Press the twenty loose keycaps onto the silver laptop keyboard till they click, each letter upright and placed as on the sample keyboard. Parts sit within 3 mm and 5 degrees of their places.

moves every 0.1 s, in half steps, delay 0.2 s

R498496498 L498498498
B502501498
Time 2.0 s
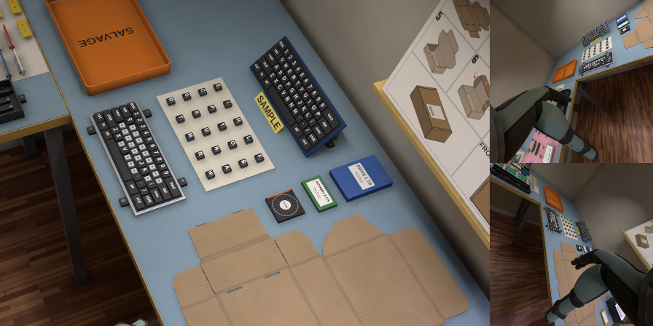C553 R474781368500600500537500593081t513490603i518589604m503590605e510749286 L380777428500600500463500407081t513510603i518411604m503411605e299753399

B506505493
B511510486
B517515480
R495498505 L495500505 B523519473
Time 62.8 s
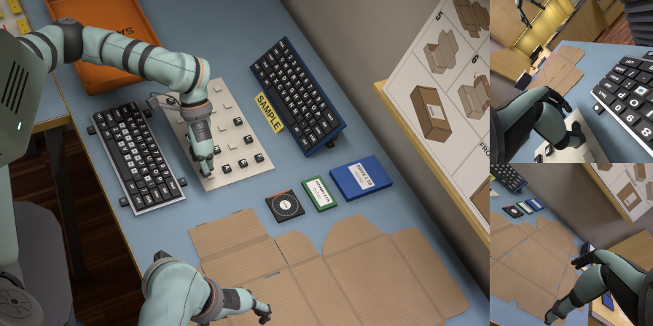C553 R515797393499600500596500526081t513490603i518589604m503590605e471758315 L502838499500600500457500590012t514478591i514443591m506464561e429806551

L525524509
L508520503
L500512500
L498504500
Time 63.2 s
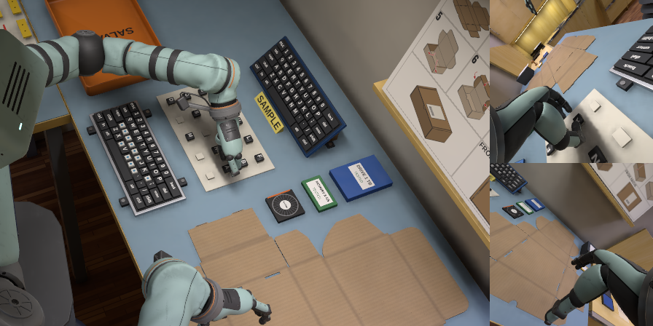C553 R515797393500600500596500526081t513490603i518589604m503590605e471758315 L514843502500600500457500590012t514477590i514443591m505464562e437808545

hold
hold
Lt500498500i500502500
Lt500496500i500505500
hold
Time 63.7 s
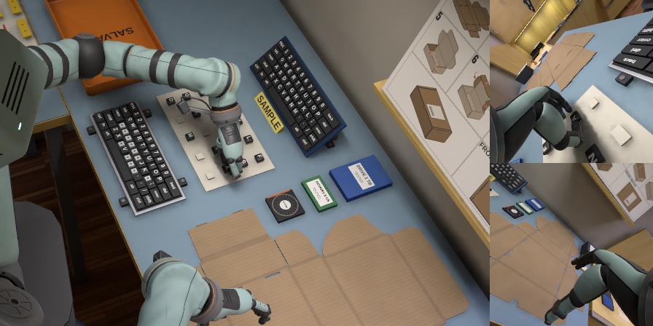C553 R515797393499600500596500526081t513490603i518589604m503590605e471758315 L515845502500600500457500590011t514477590i514444591m505464562e437809545

Lt501497500i501505500
Li501505500
Lt500498500i500505500
Lt500501499i500501499
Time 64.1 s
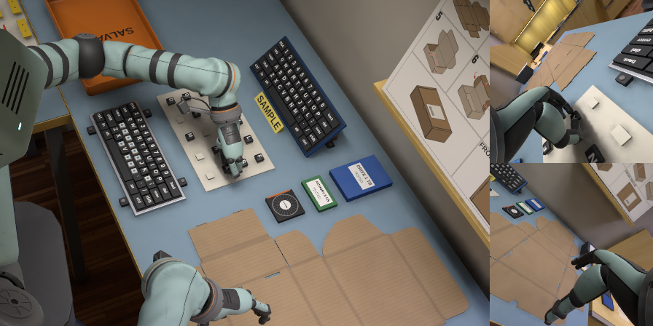C553 R515797393500600500596500526081t513490603i518589604m503590605e471758315 L514845502500600500457500590006t514474591i515448592m505464562e437809545

Lt500500499i500501499m500500498
Lt500498498i500503498
Lm501500497
hold
Lm500500498
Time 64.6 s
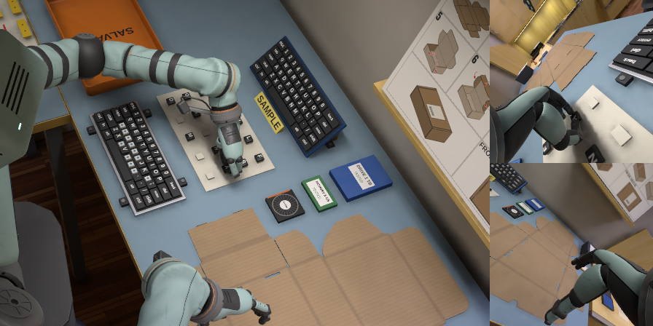C553 R515797393499600500596500526081t513490603i518589604m503590605e471758315 L515845502500600500457500590006t514475590i515449591m505464560e437809545

L498494500
L494482501
L487470506
L456468521
L421472535
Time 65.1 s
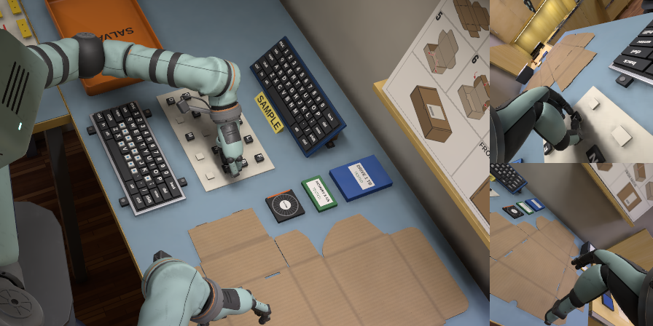C553 R515797393499600500596500526081t513490603i518589604m503590605e471758315 L514843502500600500457500590006t514475590i515449591m505464558e437808545

L403482542
L401494543
L403498544
L403500544
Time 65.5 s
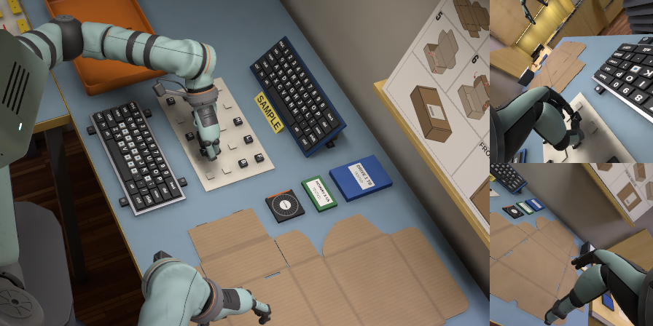C553 R515797393499600500596500526081t513490603i518589604m503590605e471758315 L500838509501600500457500590006t514475590i515449591m505464558e424805555

L403502544e401474521
L403502544e400470515
L403502544e401464509
L405506542
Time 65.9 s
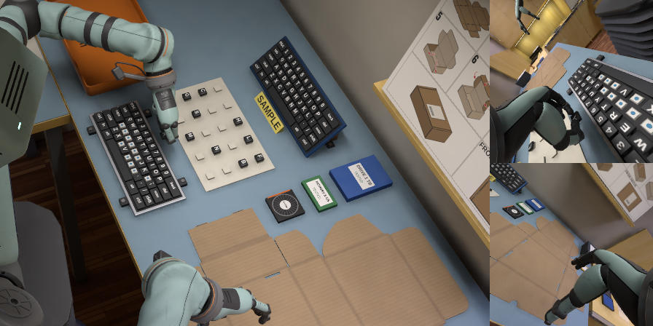C553 R515797393499600500596501526081t513490603i518589604m503590605e471758315 L479838519501600500457500590006t514475590i515449591m505464558e401799562

L430512530
L458520517
L482520509
L493516503
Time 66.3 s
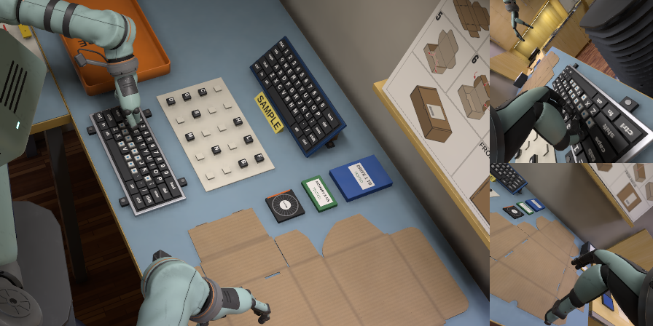C553 R514797393500600500596500526081t513490603i518589604m503590605e471758315 L460840527501600500457501590006t514475590i515449591m505464558e380792562

L498508500
hold
hold
Lt500499500i500502500
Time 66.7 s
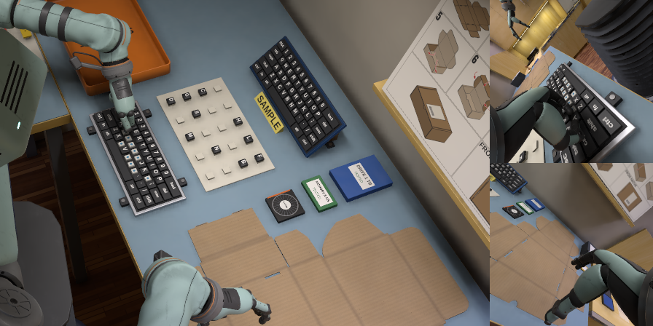C553 R515797393499600500596501526081t513490603i518589604m503590605e471758315 L458844528501600500457500590006t514474590i515449592m505464558e378794561

Lt501500500i500501500
Lt500501500i500499500
Lt500502500i500498500
Lt500503501i500497500
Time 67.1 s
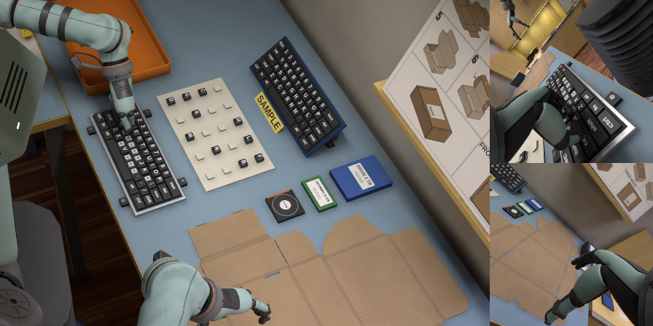C553 R515797393500600500596500526081t513490603i518589604m503590605e471758315 L458844528500600500457500590006t514474590i515449592m505464558e378794561

Lt499504501i499496500
hold
Lt500504500
L500492500t500503500
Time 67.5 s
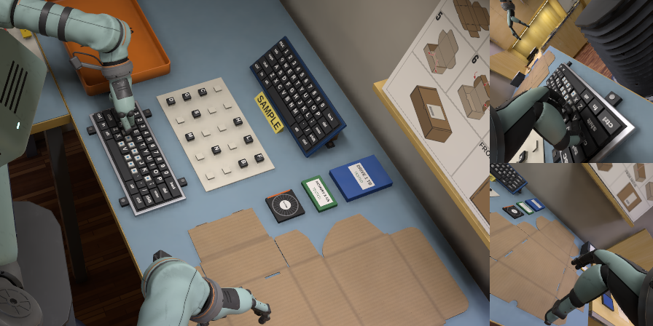C553 R514797393500600500596500526081t513490603i518589604m503590605e471758315 L458844528500600500457500590009t514476590i515447592m505464558e378794561

L502480500
L520470504t500499500i500499500m500500502
L550472513t500498500m500500503
L572478519m500500503
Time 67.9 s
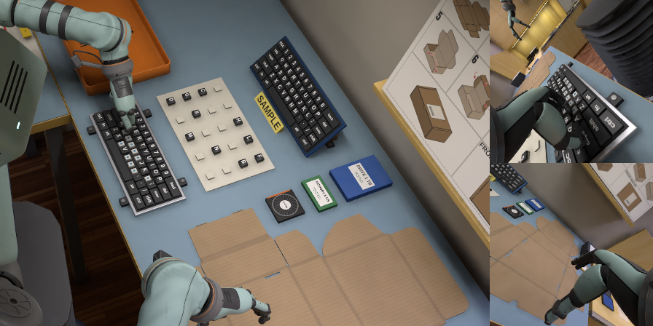C553 R515797393499600500596500526081t513490603i518589604m503590605e471758315 L458842529500600500457500590014t514480590i514445592m505464558e379793562

L577488522m500500503
L578494520
L578498520
L578500520
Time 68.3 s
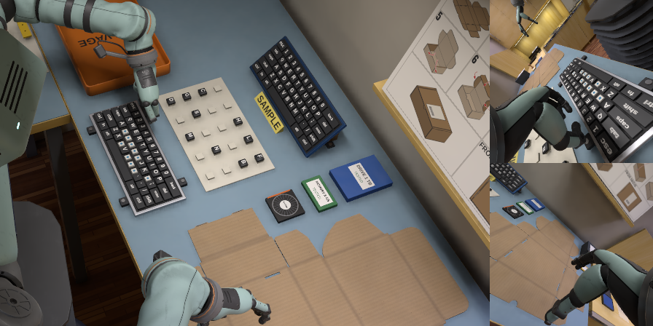C553 R515797393500600500596500526081t513490603i518589604m503590605e471758315 L472838532500600500457500590012t514478590i514444592m505464561e393794563

L578504520
L568510518
L547520512
L523524506
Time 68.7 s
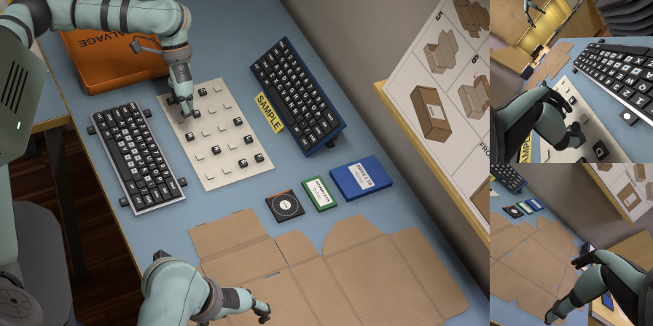C553 R514797393500600500596500526081t513490603i518589604m503590605e471758315 L490839537500600499457500590012t514478590i514444592m505464562e410799561

L506520503
L498512500
hold
L498500500
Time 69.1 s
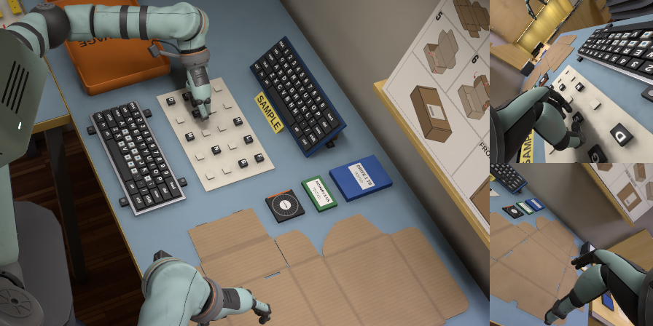C553 R515797393500600500596500526081t513490603i518589604m503590605e471758315 L497844539500600500457500590012t514478590i514444592m505464562e417802558

hold
hold
Lt501495500i501505500
hold
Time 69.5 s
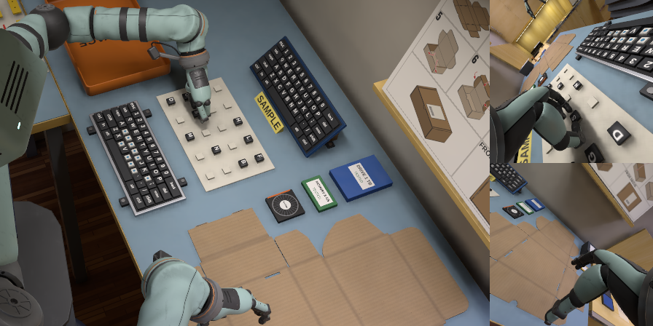C553 R515797393499600500596500526081t513490603i518589604m503590605e471758315 L497845539500600500457500590012t514478590i514444592m505464562e417803558

Li500505500
Li500505500
Lt500503500i500501499
Lt500501499i501502498m500500499
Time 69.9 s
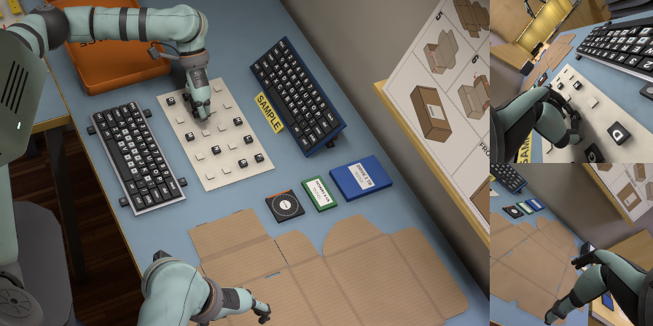C553 R514797393500600500596500526081t513490603i518589604m503590605e471758315 L497845539500600500457500590006t515474590i515448592m505464562e417803558

Lm500500498
Lt500498499i500503499m500500497
L498496498i500502500
L498494498m500500498
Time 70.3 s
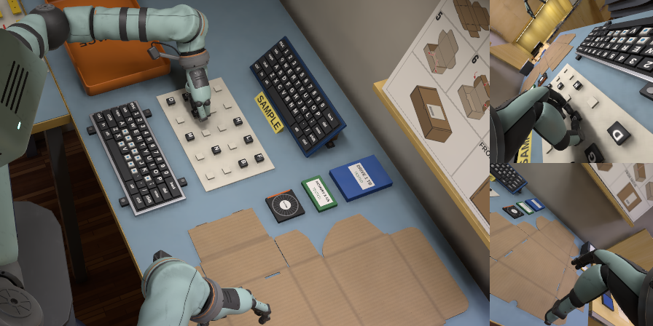C553 R515797393499600500596500526081t513490603i518589604m503590605e471758315 L497845539500600500457500590006t515475590i516450591m505464561e417803558

L496488497t500499500m500500498
L492476497m500499498
L477468492t500498500i500503499
L451468481
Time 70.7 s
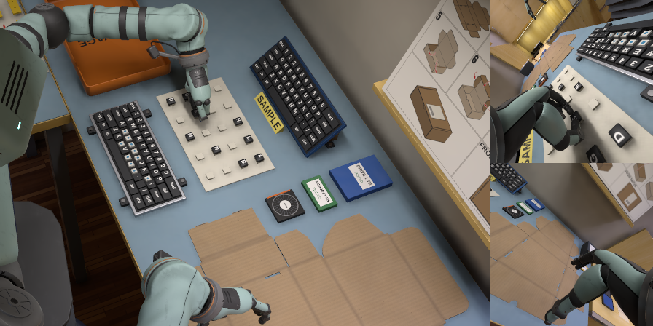C553 R515797393499600500596500526081t513490603i518589604m503590605e471758315 L497843539500600500457500590006t515475590i515450591m505464558e417802558

L430476471
L420488469e430488514
L422496470e432490508
L424500468
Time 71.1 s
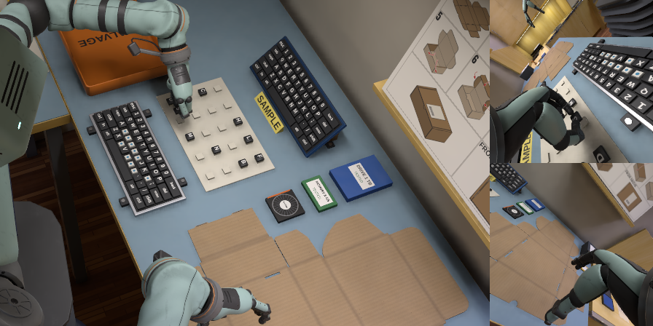C553 R514797393499600500596500526081t513490603i518589604m503590605e471758315 L485838534501600501457500590006t515475591i515450591m505463557e407798562

L422502468
L422504470
L432508474
L453516481
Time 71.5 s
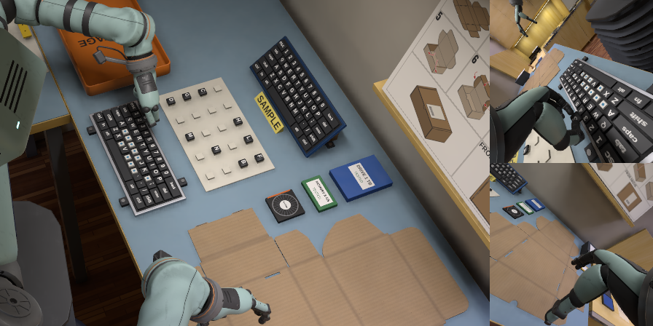C553 R514797393499600500596501526081t513490603i518589604m503590605e471758315 L468839527501600500457500590006t515475591i515450591m505463557e391794563

L473520489
L489520496
L496514499
hold
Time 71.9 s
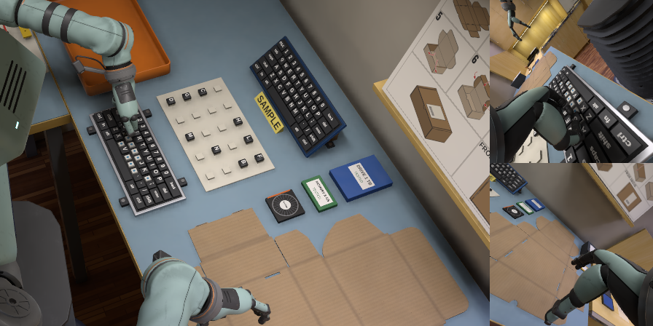C553 R514797393499600500596500526081t513490603i518589604m503590605e471758315 L460843524501600500457500590006t515475591i515450591m505463557e381792562

hold
hold
Lt500498499
Lt500499500i500501500
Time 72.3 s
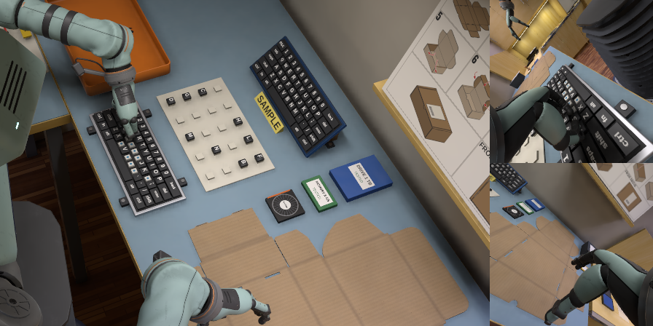C553 R514797393500600500596500526081t513490603i518589604m503590605e471758315 L460844524500600500457500590006t514475590i515450592m505463557e381793562

Lt500501500i500500501
Li500499500
Lt500502500i500498499
Lt500503501i500497500
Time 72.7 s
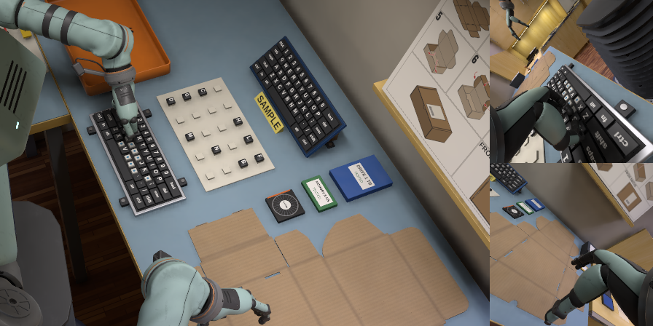C553 R514797393500600500596500526081t513490603i518589604m503590605e471758315 L459844524500600500457500590006t514475590i515449592m505463557e381793562

Lt499505501i499496500
hold
Lt500505501
L502490502t500504501
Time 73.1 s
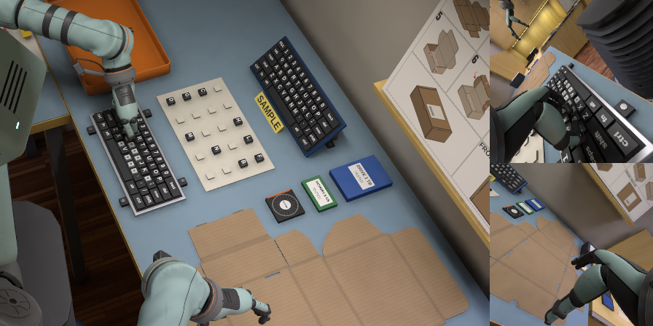C553 R514797393500600500596500526081t513490603i518589604m503590605e471758315 L460844524500600500457500590010t514477590i515446592m505463557e381794562

L503478505
L519472520t500499501i500499500m500500502
L541472542t500497500m500500503
L555480557m500500504
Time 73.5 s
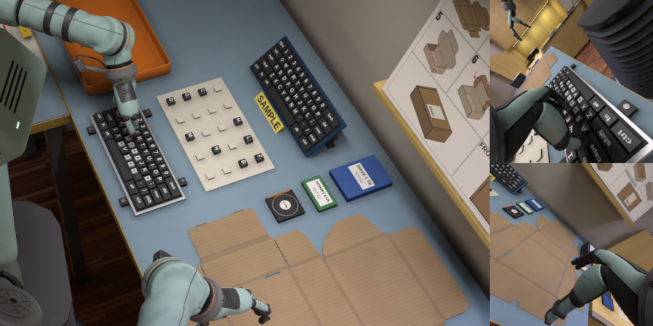C553 R515797393500600500596500526081t513490603i518589604m503590605e471758315 L461841525500600500457500590015t514481591i514445592m505463557e382792562

L560492562
L560500562m500500502
L558504559
L546512547
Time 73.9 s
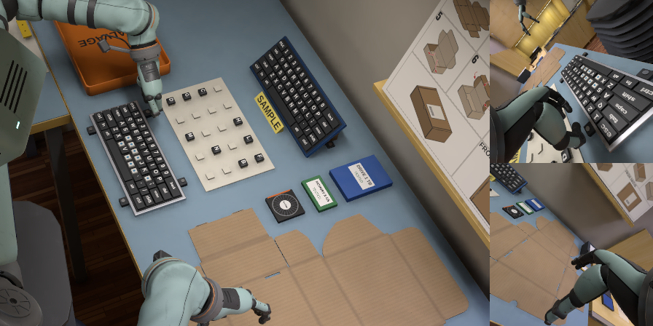C553 R515797393500600500596500526081t513490603i518589604m503590605e471758315 L473839538500600499457501590013t514478591i514444592m505463561e392793564

L529522530m500500501
L514522515
L503518505
L500512500
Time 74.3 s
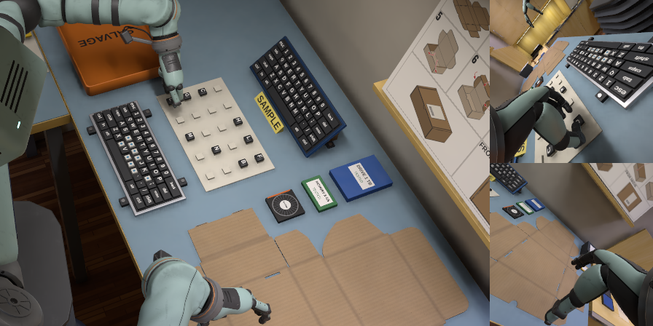C553 R515797393500600500596500526081t513490603i518589604m503590605e471758315 L482843547500600499457501590012t514478590i514444592m505463562e402797562

hold
hold
Li500501500
Lt501495500i501505500
hold
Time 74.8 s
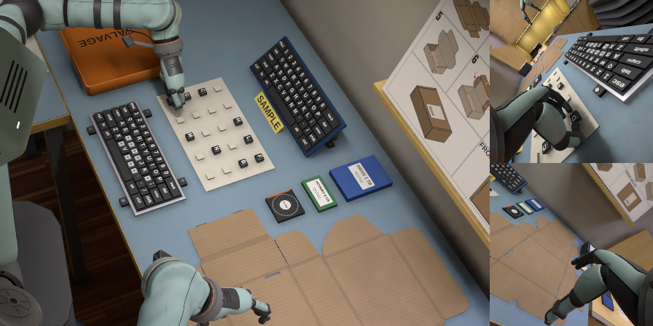C553 R514797393500600500596500526081t513490603i518589604m503590605e471758315 L483845547500600500457500590012t514478590i514444592m505463562e403799562

Li501505500
Li500505500
Lt500502499i500501499
Lt500501499i500502498m500500498
Lt500499499i500503498m500500497
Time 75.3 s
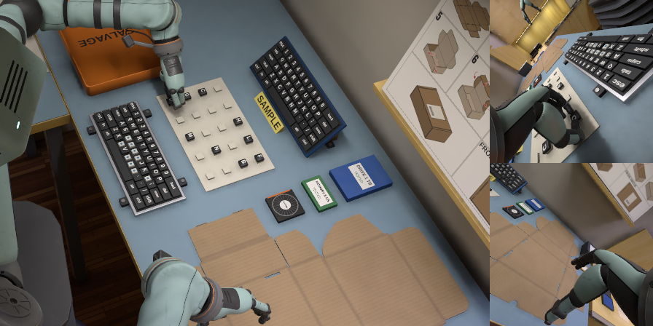C553 R514797393500600500596500526081t513490603i518589604m503590605e471758315 L483845547500600500457500590006t515474591i515449592m505463562e403799562

Lt500497499
L498496500i500502500m500500497
L498494500t500498500
L496486497
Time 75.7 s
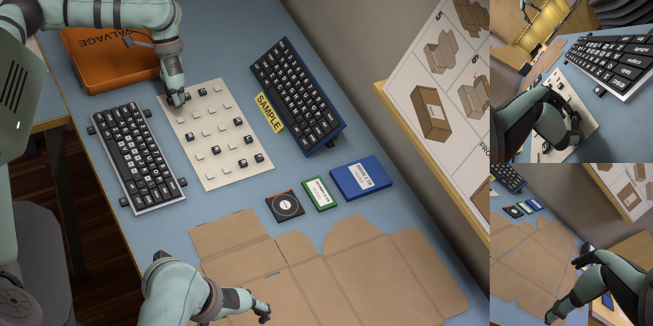C553 R515797393500600500596500526081t513490603i518589604m503590605e471758315 L483845547500600500457500590006t515475590i515450591m505463560e403799562

L493472493m500500499
L478466474
L459470448t500497499i500503499
L445480431e450486505
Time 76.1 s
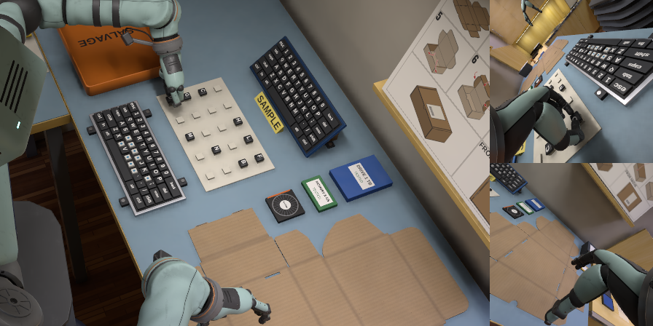C553 R515797393499600500596501526081t513490603i518589604m503590605e471758315 L482842547500600500457500590006t514475591i515450592m505463558e402797562

L442490427e453494502
L444500427
L444504427
L454510441
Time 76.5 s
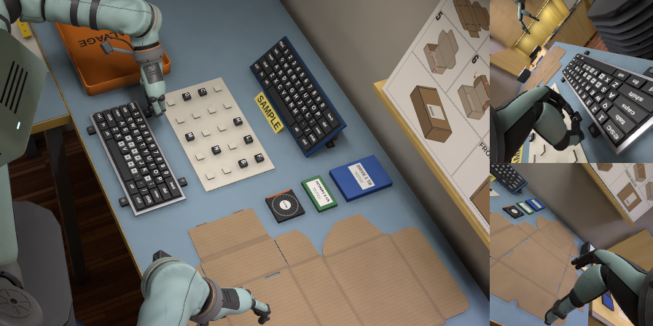C553 R514797393499600500596500526081t513490603i518589604m503590605e471758315 L472838533501600501457500590006t514475591i515450592m505463557e392793563

L468518462
L483520479
L493518493
L498510500
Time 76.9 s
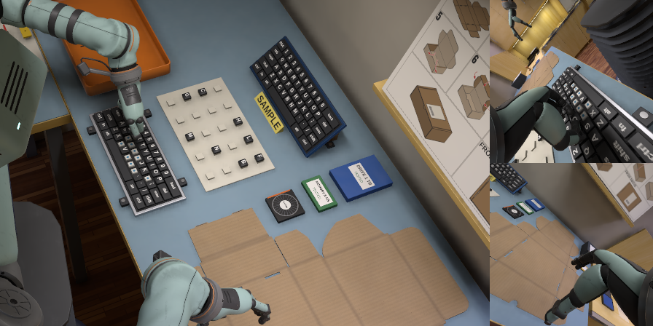C553 R514797393500600500596500526081t513490603i518589604m503590605e471758315 L462841521501600501457500590006t514475591i515450592m505463557e385793563

L498502500
L498500500
hold
hold
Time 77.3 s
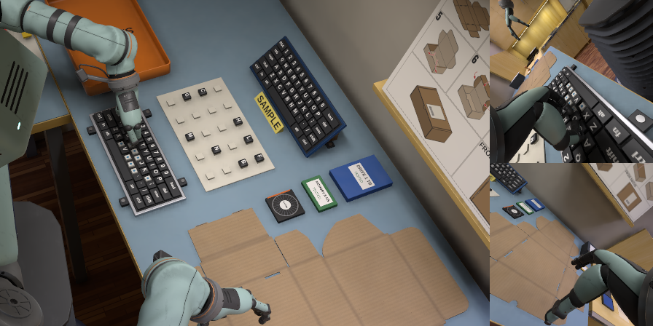C553 R514797393500600500596500526081t513490603i518589604m503590605e471758315 L462844520500600500457500590006t514475590i515450592m505463557e384795562

Lt500499500i500501500
Lt500501500i500499500
hold
Lt500502500i500498500
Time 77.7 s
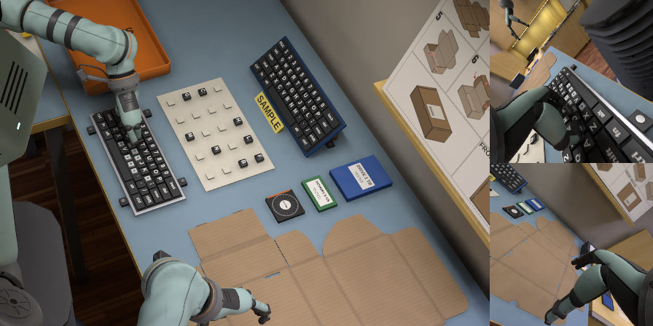C553 R514797393500600500596500526081t513490603i518589604m503590605e471758315 L462844520500600500457500590006t514475590i515450592m505463557e384795562

Lt500503501i500497500
Lt499505501i499496500
Lt499505501
Lt499505501
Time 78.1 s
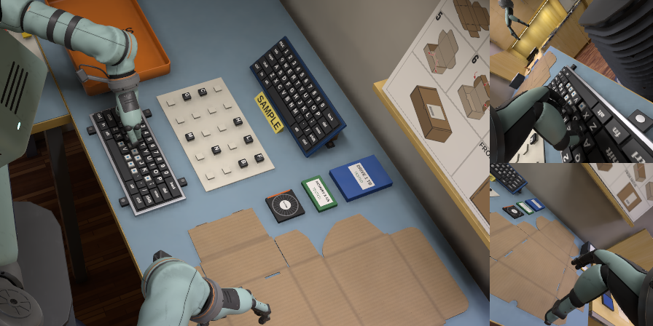C553 R514797393500600500596500526081t513490603i518589604m503590605e471758315 L462844520500600500457500590008t514476589i515448592m505463557e384795562

L500490500t500504501
L504478499
L531470495t501499500i500498499m500500501
L569472490t501497500i500499499m500500503
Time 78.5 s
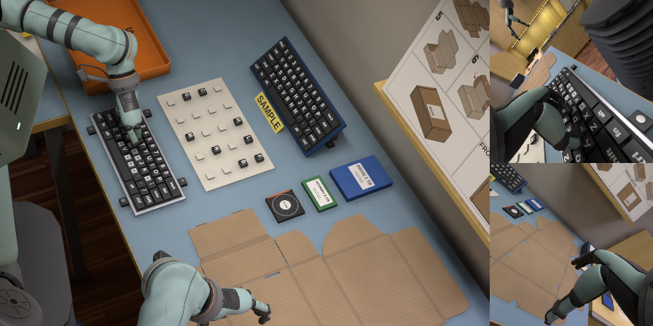C553 R514797393500600500596500526081t513490603i518589604m503590605e471758315 L462843520500600500457500590014t513480590i514445592m505463557e385795562

L592480488t501496500m500500504
L598490487
L598494487m500500502
L596496487
